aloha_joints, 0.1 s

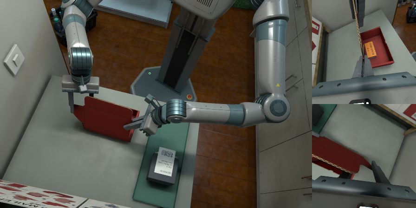R joints 53 27 -52 92 46 -90 10, 719 -160 1018, 31 9 -95, 58 -81 11, 59. L joints 64 35 -83 98 68 -46 -19, 667 37 1005, 29 -55 -78, -95 -22 -20, 6. Torso joints 892. Base. Camera 960 189 1909, -44 -10 -89, -51 85 15
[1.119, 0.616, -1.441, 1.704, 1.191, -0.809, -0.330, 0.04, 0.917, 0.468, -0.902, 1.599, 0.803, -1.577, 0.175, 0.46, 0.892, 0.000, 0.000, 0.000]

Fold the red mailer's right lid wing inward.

[1.118, 0.614, -1.443, 1.698, 1.199, -0.811, -0.337, 0.00, 0.880, 0.460, -0.855, 1.618, 0.772, -1.599, 0.352, 0.42, 0.892, 0.000, 0.000, 0.000]
